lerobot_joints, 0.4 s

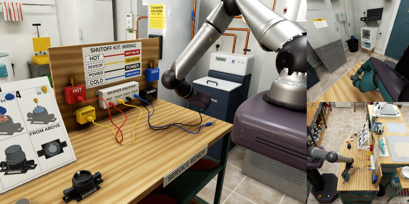R joints 33 66 38 104 98 -88 43, 432 -196 83, 27 -58 -77, -90 -43 0, 2, tips 15 34 125, 16 57 125, 7 44 65, -10 41 58, -22 41 52. Torso joints 824. Base. Camera -41 624 467, 64 -68 -37, -72 -69 2
{"j1.pos": 32.6, "j2.pos": 65.8, "j3.pos": 37.5, "j4.pos": 103.5, "j5.pos": 98.0, "j6.pos": -87.6, "j7.pos": 43.1, "grip.pos": 2, "thumb_x.pos": 15.1, "thumb_y.pos": 33.8, "thumb_z.pos": 124.6, "index_x.pos": 15.9, "index_y.pos": 57.3, "index_z.pos": 125.4, "middle_x.pos": 6.5, "middle_y.pos": 43.7, "middle_z.pos": 64.7, "ring_x.pos": -9.9, "ring_y.pos": 40.7, "ring_z.pos": 57.6, "little_x.pos": -21.7, "little_y.pos": 40.7, "little_z.pos": 52.0, "t1.pos": 824.5, "forward.pos": 0.0, "left.pos": 0.0, "turn_left.pos": 0.0}

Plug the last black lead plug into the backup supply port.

{"j1.pos": 30.0, "j2.pos": 63.8, "j3.pos": 35.0, "j4.pos": 105.4, "j5.pos": 81.2, "j6.pos": -79.7, "j7.pos": 30.9, "grip.pos": 0, "thumb_x.pos": 16.6, "thumb_y.pos": 43.8, "thumb_z.pos": 121.6, "index_x.pos": 17.4, "index_y.pos": 47.9, "index_z.pos": 122.4, "middle_x.pos": 6.5, "middle_y.pos": 44.6, "middle_z.pos": 63.6, "ring_x.pos": -9.9, "ring_y.pos": 41.9, "ring_z.pos": 56.9, "little_x.pos": -21.3, "little_y.pos": 40.6, "little_z.pos": 52.1, "t1.pos": 824.5, "forward.pos": 0.2, "left.pos": 0.0, "turn_left.pos": 0.0}
